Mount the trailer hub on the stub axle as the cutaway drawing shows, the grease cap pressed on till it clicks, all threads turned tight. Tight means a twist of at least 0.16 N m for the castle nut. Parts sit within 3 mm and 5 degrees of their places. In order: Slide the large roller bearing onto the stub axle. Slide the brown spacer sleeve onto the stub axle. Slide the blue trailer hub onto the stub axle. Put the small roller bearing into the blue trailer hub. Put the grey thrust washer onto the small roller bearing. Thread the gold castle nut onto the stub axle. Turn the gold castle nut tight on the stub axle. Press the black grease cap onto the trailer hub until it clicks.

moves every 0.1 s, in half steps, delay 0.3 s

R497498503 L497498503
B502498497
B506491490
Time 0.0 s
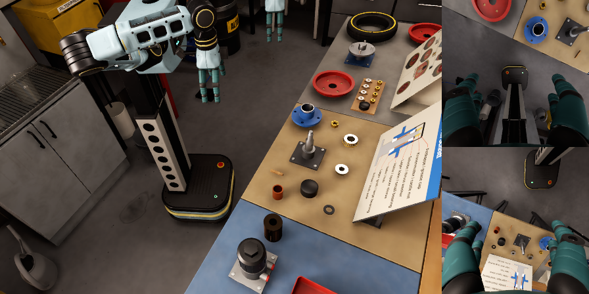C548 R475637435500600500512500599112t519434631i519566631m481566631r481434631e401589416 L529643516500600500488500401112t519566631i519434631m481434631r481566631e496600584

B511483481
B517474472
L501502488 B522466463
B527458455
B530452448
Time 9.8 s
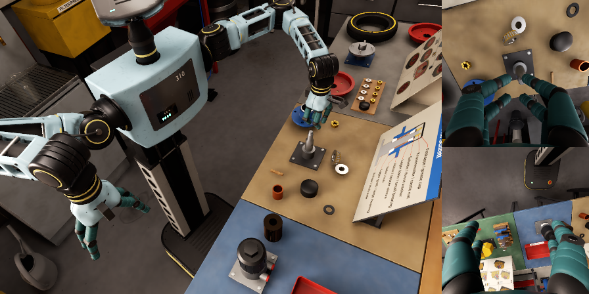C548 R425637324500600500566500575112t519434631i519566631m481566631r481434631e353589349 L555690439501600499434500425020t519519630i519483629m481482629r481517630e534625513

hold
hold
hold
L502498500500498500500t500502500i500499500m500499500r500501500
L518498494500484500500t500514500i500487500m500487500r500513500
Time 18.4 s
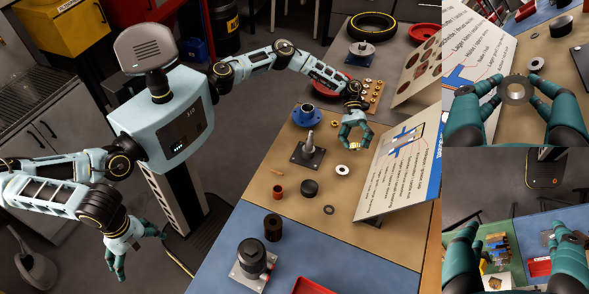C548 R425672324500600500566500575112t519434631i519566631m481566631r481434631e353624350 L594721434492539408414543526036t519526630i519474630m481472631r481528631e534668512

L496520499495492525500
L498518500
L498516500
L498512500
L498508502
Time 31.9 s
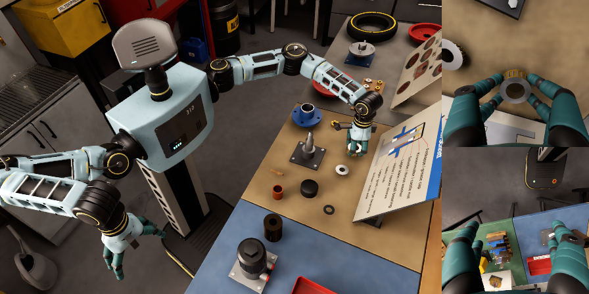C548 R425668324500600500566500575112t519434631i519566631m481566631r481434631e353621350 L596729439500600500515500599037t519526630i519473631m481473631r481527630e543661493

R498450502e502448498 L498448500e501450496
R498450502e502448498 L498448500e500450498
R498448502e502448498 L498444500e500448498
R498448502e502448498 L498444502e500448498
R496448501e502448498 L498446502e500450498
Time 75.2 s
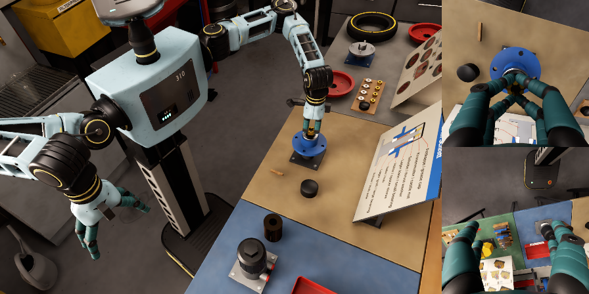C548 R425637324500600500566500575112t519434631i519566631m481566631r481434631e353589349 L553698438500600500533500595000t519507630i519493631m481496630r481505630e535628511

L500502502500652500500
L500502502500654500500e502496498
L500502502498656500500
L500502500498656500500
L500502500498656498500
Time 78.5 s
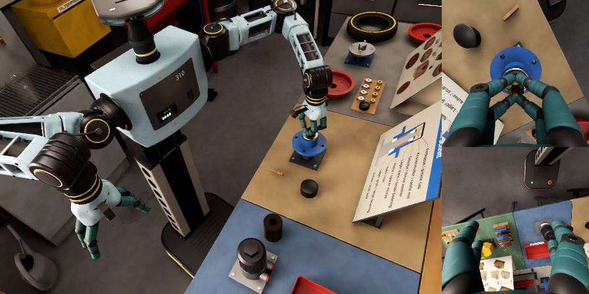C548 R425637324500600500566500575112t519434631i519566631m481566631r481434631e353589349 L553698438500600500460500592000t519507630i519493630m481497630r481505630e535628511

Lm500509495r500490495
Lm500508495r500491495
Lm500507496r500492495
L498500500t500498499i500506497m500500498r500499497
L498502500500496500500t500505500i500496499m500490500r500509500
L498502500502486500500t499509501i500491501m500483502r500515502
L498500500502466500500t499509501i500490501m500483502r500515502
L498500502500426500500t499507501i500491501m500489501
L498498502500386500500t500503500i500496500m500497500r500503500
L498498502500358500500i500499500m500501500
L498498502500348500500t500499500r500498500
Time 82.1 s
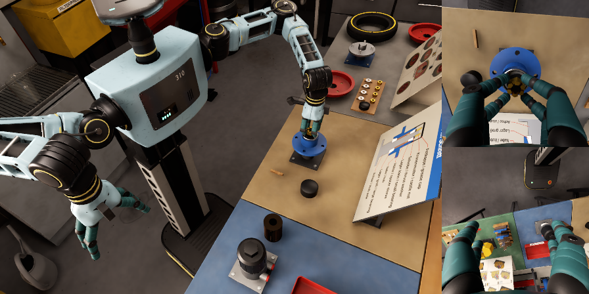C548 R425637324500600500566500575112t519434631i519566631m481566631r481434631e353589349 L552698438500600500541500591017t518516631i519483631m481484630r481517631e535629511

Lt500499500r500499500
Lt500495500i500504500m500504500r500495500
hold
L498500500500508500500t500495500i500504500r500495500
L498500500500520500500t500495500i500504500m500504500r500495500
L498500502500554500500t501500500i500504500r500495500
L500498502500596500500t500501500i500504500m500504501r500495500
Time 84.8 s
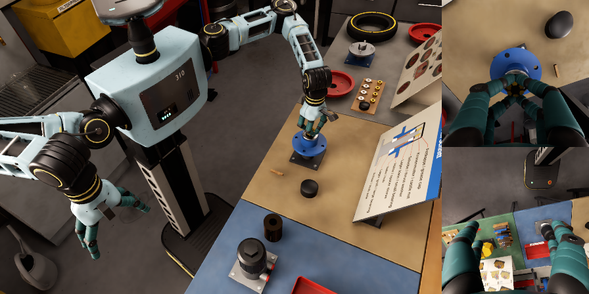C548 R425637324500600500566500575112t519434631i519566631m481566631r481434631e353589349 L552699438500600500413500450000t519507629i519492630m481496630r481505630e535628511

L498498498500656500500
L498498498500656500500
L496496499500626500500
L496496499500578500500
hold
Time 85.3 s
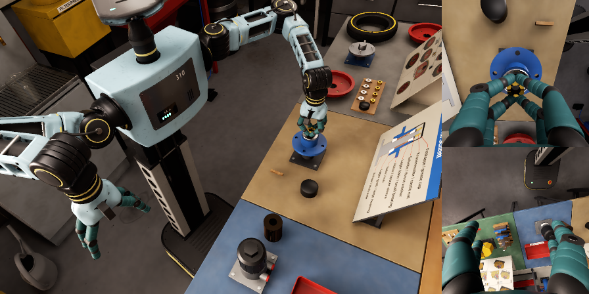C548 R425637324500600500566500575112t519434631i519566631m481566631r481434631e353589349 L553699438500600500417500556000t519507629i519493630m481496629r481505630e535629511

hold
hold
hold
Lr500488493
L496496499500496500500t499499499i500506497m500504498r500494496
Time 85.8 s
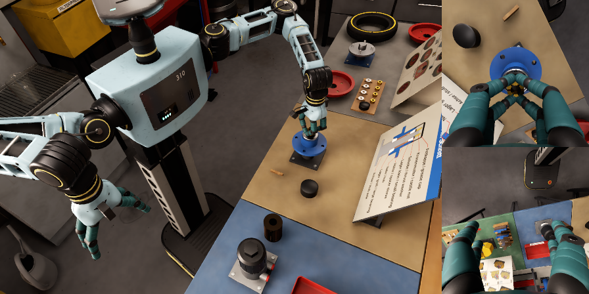C548 R425637324500600500566500575112t519434631i519566631m481566631r481434631e353589349 L553699438500600500460500592000t519507629i519493630m481496629r481505630e535629511

L496496499500486500500t499506501i500496500m500494501r500504500
L496496499500468500500t500509502i500491501m500488502r500510501
L496498499500430500500t500509502i500490501m500487502r500511501e502496498
L496498501500390500500t500507501i500491501m500489501r500510501
L498500502500362500500t500502500i500496500m500496500r500507500
L500500502500348500500i500499500
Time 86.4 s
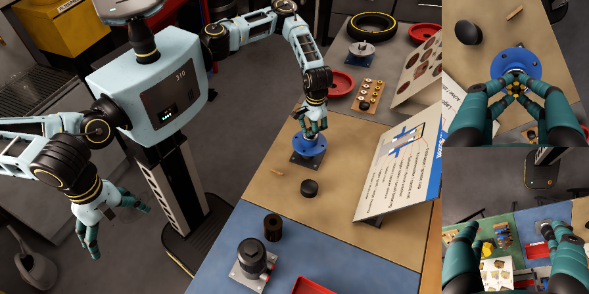C548 R425637324500600500566500575112t519434631i519566631m481566631r481434631e353589349 L553699438500600500451500587008t519513631i519489630m481489631r481511631e535629511

L500500502500344500500r500500499
L500498502500344500500m500501500r500498500
L498498502500344500500r500497500e502496498
L498500502500344500500
L498500502500344500500
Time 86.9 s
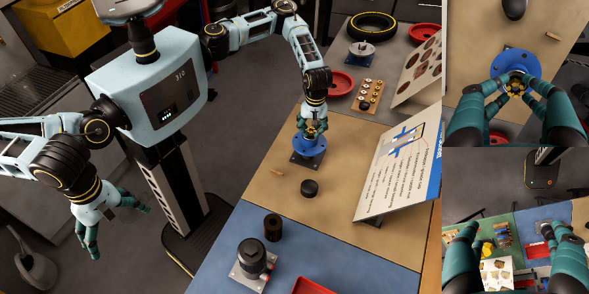C548 R425637324500600500566500575112t519434631i519566631m481566631r481434631e353589349 L552699438500600500400500506018t519517631i519483631m481483631r481519631e535629511

L498500502500344500500
L500498502500344500500
L500498502500344500500
L500498502500344500500
L498500502500344500500
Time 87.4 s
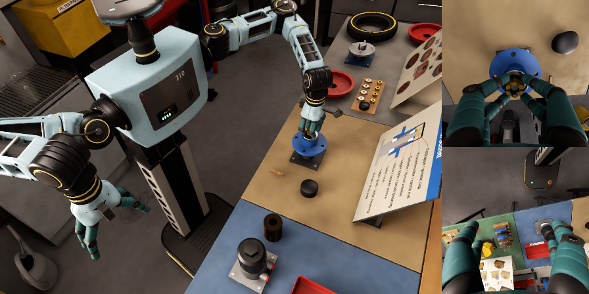C548 R425637324500600500566500575112t519434631i519566631m481566631r481434631e353589349 L552699438500600500451500413017t519517631i519483631m481483631r481517631e535629511

L498500502500344500500e503496497
L498498500500344500500
L498498500500344500500
L498498502502344500500
L498500502502344500500
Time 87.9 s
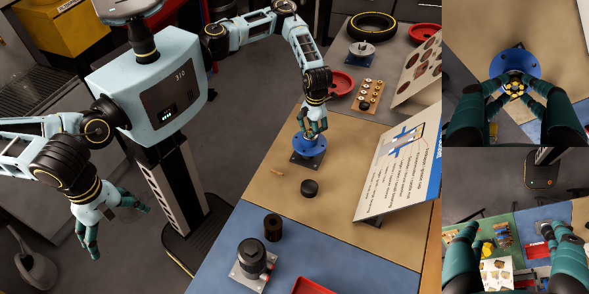C548 R425637324500600500566500575112t519434631i519566631m481566631r481434631e353589349 L552699438500600500557500418017t519517631i519483631m481483631r481516631e534629511

L500500502500344500500
L500500502500344500500
L500498502500344500500
L498500502500344500500
L498498502500352500500e502496498
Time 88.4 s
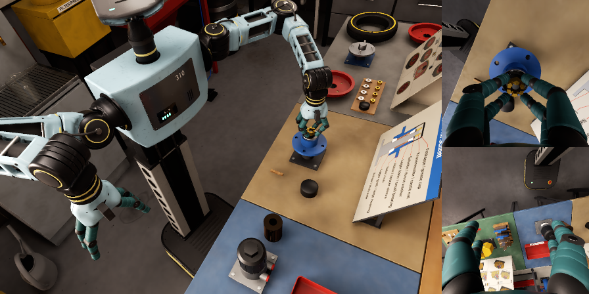C548 R425637324500600500566500575112t519434631i519566631m481566631r481434631e353589349 L552699438500600500599500516017t519517631i519483631m481483631r481516631e535629511

L498500502500394500500
L498498502500442500500
hold
hold
hold
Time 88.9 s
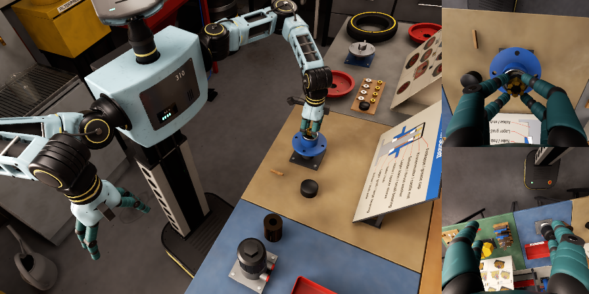C548 R425637324500600500566500575112t519434631i519566631m481566631r481434631e353589349 L552699438500600500542500591017t519517631i519483631m481483631r481516631e535629511

hold
Lt500495500i500505500m500505500r500495500
L500500500500504500500
L500500500500514500500t500495500i500505500m500505500r500495500
L500500502500530500500t500495500i500505500m500505500r500495500
L498498502500570500500t500495500i500505500m500505500r500495500
L498498502500610500500t500500499i500505500m500505500r500495500
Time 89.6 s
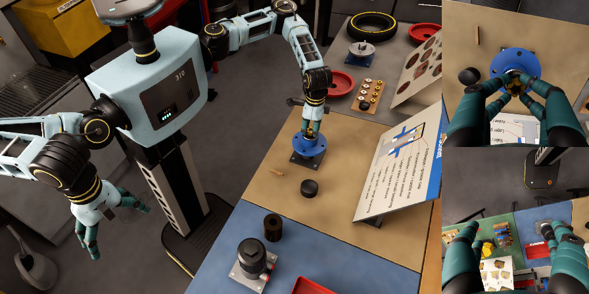C548 R425637324500600500566500575112t519434631i519566631m481566631r481434631e353589349 L552699438500600500537500593011t519513631i519486631m481486631r481514631e535629511

L498500500500638500500t500502500i500505500m500505500r500495500
L498500500500650500500t500498499i500503499m500502499r500497499
L500500502500654500500t500493498i500508496m500507496r500491496
L500500502500656500500t500489496i500513493m500512493r500487493
L500500500500656500500t500490495i500514492m500513493r500485492e502494502
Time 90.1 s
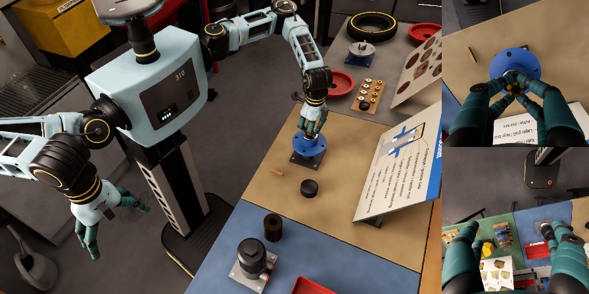C548 R425637324500600500566500575112t519434631i519566631m481566631r481434631e353589349 L552699438500600500580500560003t519510631i519491632m481493631r481509632e535629511

L498498500500656500500t499492496m500512494
L498498500498656500500t499493497i500513494
L498496500498658500500r500488494
L498496500500658500500
L498498500500656500500
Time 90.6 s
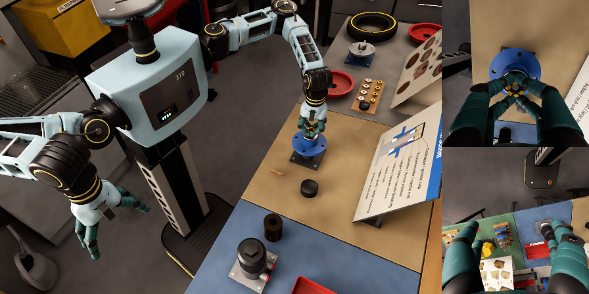C548 R425637324500600500566500575112t519434631i519566631m481566631r481434631e353589349 L552699438500600501589500455000t519505629i519493630m481496629r481506630e535629511

L498498500500656500500
L498498500500656500500
L498498500500656500500e502494500
L498498500500656500500
L498498500500656500500
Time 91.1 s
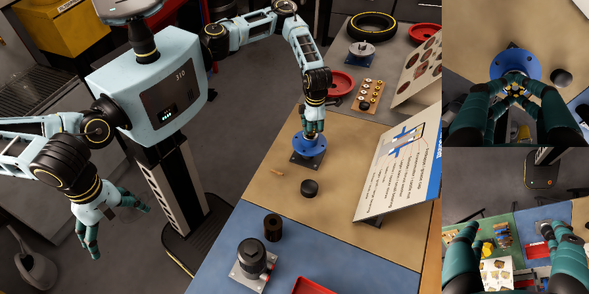C548 R425637324500600500566500575112t519434631i519566631m481566631r481434631e353589349 L552699438500600500498500400000t519504629i519492631m481496629r481506630e535629511

L498498500500656502500
L498498500500656502500
L498498498500656502500
L498496498500656500500
L498496498500656500500
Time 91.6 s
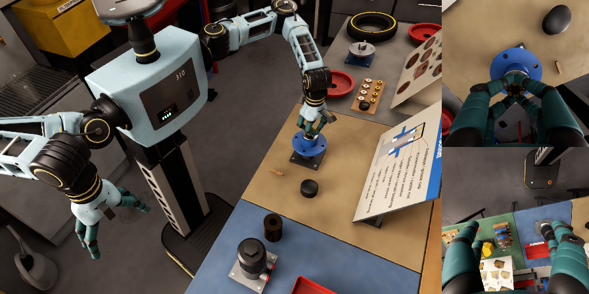C548 R425637324500600500566500575112t519434631i519566631m481566631r481434631e353589349 L552699438500600500409501458000t519504629i519493631m481496629r481506630e535629511

L498498500500656500500e502494500
L498498500500648500500
L496496499500608500500
hold
hold
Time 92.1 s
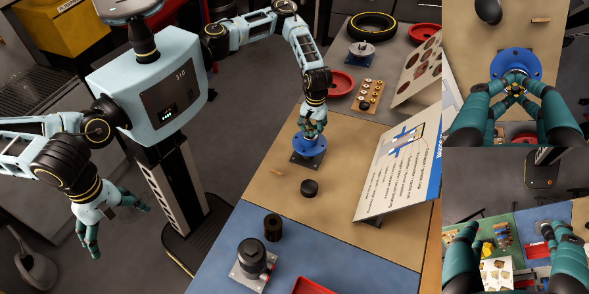C548 R425637324500600500566500575112t519434631i519566631m481566631r481434631e353589349 L553699438500600500423500563000t519505629i519493630m481496629r481507630e535629511

L498496500500506500500
hold
hold
hold
Lt499495498i500511495m500508496r500489495
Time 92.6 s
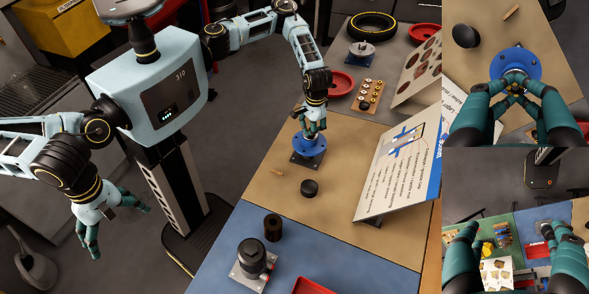C548 R425637324500600500566500575112t519434631i519566631m481566631r481434631e353589349 L553699438500600500460500592000t519505629i519493630m481496629r481507630e535628511

L496498499500496500500t499502500i500503498m500500499r500497498
L496498499500486500500t499509501i500494500m500491501r500507500
L496498499500470500500t499511502i500490501m500488502r500510501
L498498502500430500500t499511502i500489501m500487502r500510501
L498498502500390500500i500493500r500508500
L498498502500362500500t500502500i500498500m500497500r500503500
L498500502500350500500t500499499r500500499
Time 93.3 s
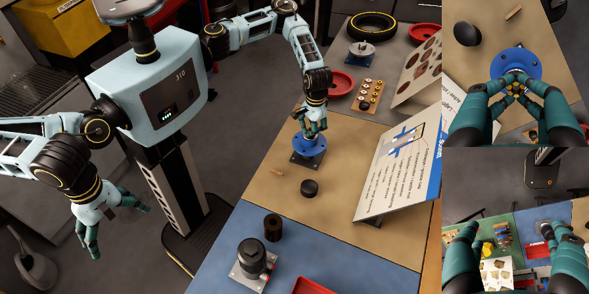C548 R425637324500600500566500575112t519434631i519566631m481566631r481434631e353589349 L553699438500600500454500589007t519512631i519489630m481490630r481511631e535628511

L500500502500346500500r500499500
L500500502500344500500
L500498502500344500500r500499500e502496498
L498498502500344498500
L498498502500344498500
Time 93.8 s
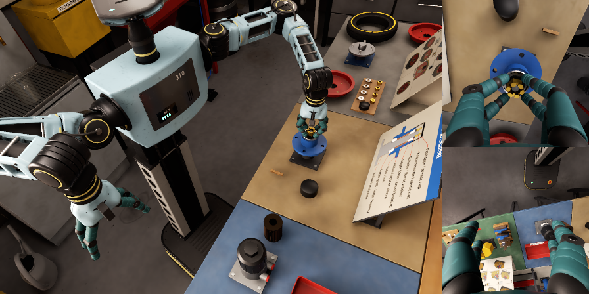C548 R425637324500600500566500575112t519434631i519566631m481566631r481434631e353589349 L552699438500600500402500518017t518517631i519483631m481483631r481518631e535629511

L498500502500344500500
L498500502500344500500
L498500502500344500500
L498498502500344500500
L498498502500344500500
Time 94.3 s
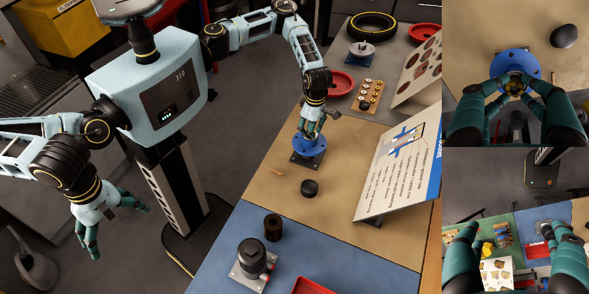C548 R425637324500600500566500575112t519434631i519566631m481566631r481434631e353589349 L552699438500600500441500419017t518516631i519483631m481483631r481517631e535629511

L500498502500344500500e503496497
L500498502500344500500
L500498500500344500500
L498500502500344500500
L498500502500344500500
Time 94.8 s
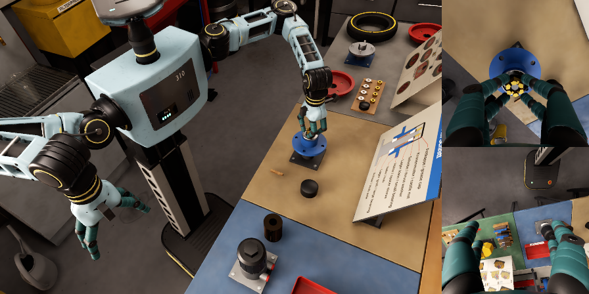C548 R425637324500600500566500575112t519434631i519566631m481566631r481434631e353589349 L552699438500600500548500412017t518516631i519483631m481483631r481517631e535629511

L498500502500344500500
L498500502500344500500
L498498502500344500500
L498498502500344500500e503496497
L500498500500352500500
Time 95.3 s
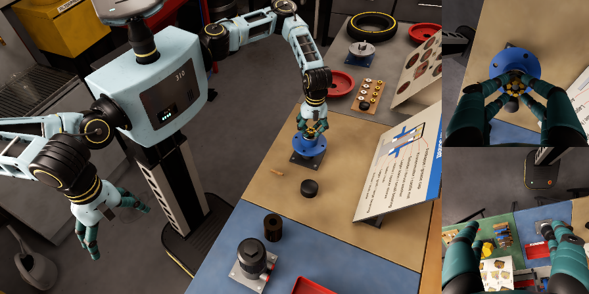C548 R425637324500600500566500575112t519434631i519566631m481566631r481434631e353589349 L552699438500600500600500505017t518516631i519483631m481483631r481517631e534629511

L500500500500394500500
L500500502500442500500
hold
hold
hold
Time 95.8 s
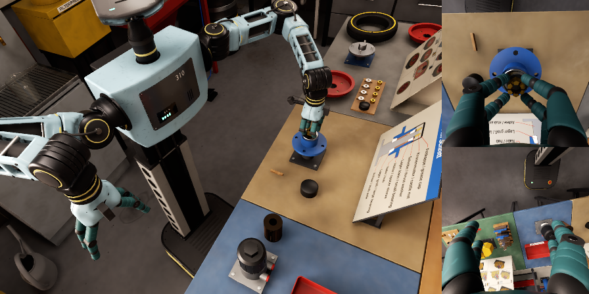C548 R425637324500600500566500575112t519434631i519566631m481566631r481434631e353589349 L552699438500600500546500589017t518516631i519483631m481483631r481517631e535629511

hold
Lt500496500i500505500m500505500r500496500
L498498500500504500500
L498498500500514500500t500496500i500505500r500496500
L498498502500530500500t500496500i500505500m500505500r500496500
L498500502500570500500t500496500i500505500m500505500r500496500
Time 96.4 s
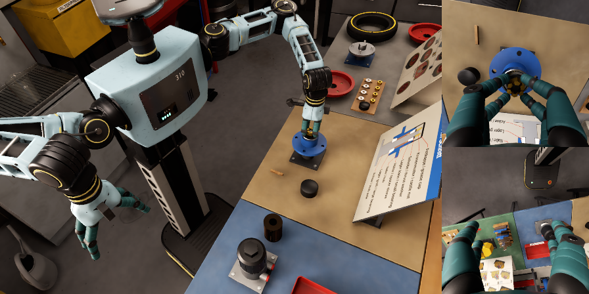C548 R425637324500600500566500575112t519434631i519566631m481566631r481434631e353589349 L553699438500600500537500593013t518515631i519485631m481485631r481515631e535629511

L498500502500610500500t500501500i500505500r500496500
L500500500500638500500i500505500m500505500r500495500
L500500500500650500500i500501500m500505500r500501500
L500500502500654500500t500496499i500505497m500504498r500495498
L500500502500656500500t500491497i500511494m500508495r500490495
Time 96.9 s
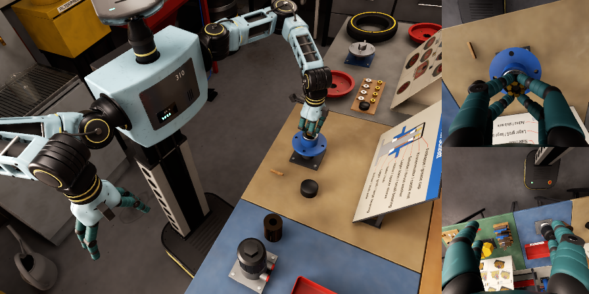C548 R425637324500600500566500575112t519434631i519566631m481566631r481434631e353589349 L552699438500600500573500568004t518511631i519491631m481491631r481511631e535629511

L500500500500656500500t500489496i500516492m500512493r500485493e502496498
L500498500500656500500i500515493
L500498500500656500500
L498498500500656500500m500510495
L498498500500656500500
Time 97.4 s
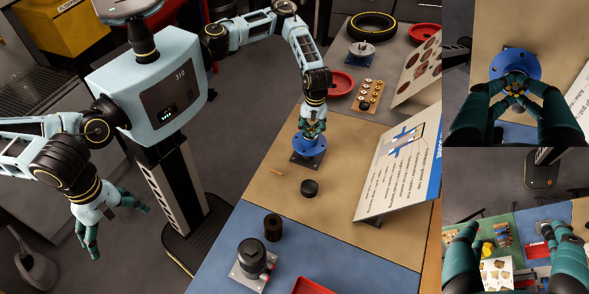C548 R425637324500600500566500575112t519434631i519566631m481566631r481434631e353589349 L552699438500600500594500465000t519507629i519493631m481495629r481507630e535629511

L500498500498656500500
L500498500498656500500
L498498500498656500500e502492500
L498498498500658500500
L498498498500658500500
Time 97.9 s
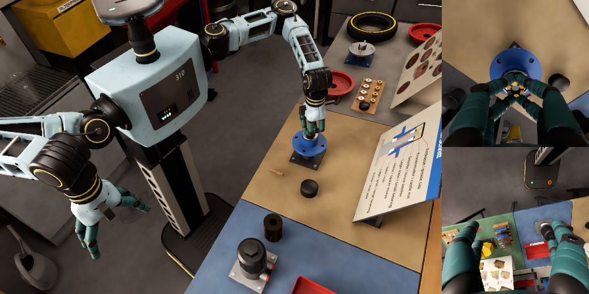C548 R425637324500600500566500575112t519434631i519566631m481566631r481434631e353589349 L552699438500600500510500400000t519507629i519493631m481496629r481507630e535629511

L498498498500656500500
L498498498500656500500
L498498498500656500500
L498498498500656500500
L498498500500656500500
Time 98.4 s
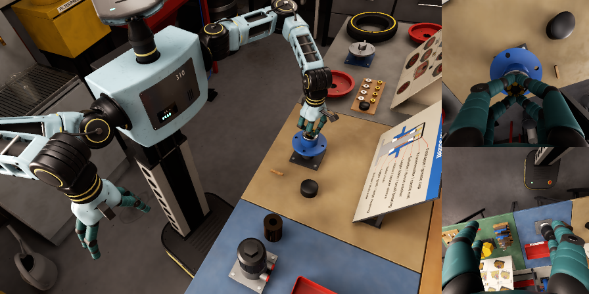C548 R425637324500600500566500575112t519434631i519566631m481566631r481434631e353589349 L553699438500600500414500448000t519507629i519493630m481496629r481507630e535629511

L496498499500656500500
L496498499500656500500
L496498499500648500500e503496497
L496496499500608500500
hold
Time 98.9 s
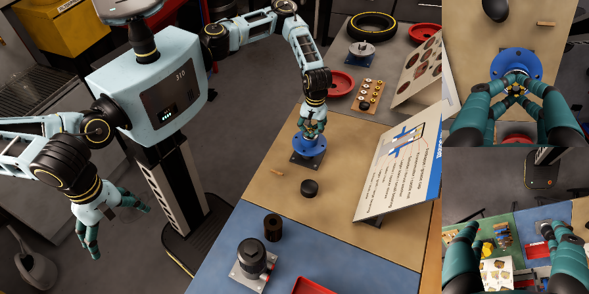C548 R425637324500600500566500575112t519434631i519566631m481566631r481434631e353589349 L553699438501600500416501554000t519507629i519494630m481496629r481507630e535629511

hold
L496496499502506500500
Lt500497499i500508496m500505497r500493497
Li500509496m500506497
Lt500496498i500510495m500507496r500491496
